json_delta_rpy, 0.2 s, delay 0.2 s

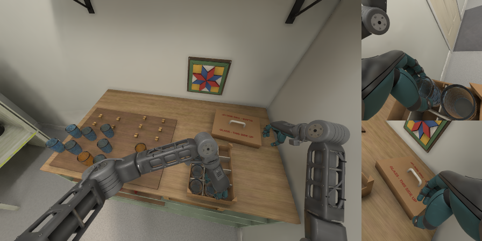R 665 -299 1035, 0 0 -100, 92 40 0, 34, tips 15 22 124, 23 71 125, 6 71 125, -10 41 67. L 414 -73 956, 0 0 -100, 66 75 0, 46, tips 16 -15 124, 25 -75 125, 6 -77 125, -10 -43 56. Base. Camera 235 19 1573, 62 16 -77, 24 -97 0

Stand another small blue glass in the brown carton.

{"left": {"position": {"x": 0.6, "y": 0.7, "z": -1.2}, "grip": 0.32, "middle": {"middle_x": 0.0, "middle_y": 0.6, "middle_z": -1.4}}}
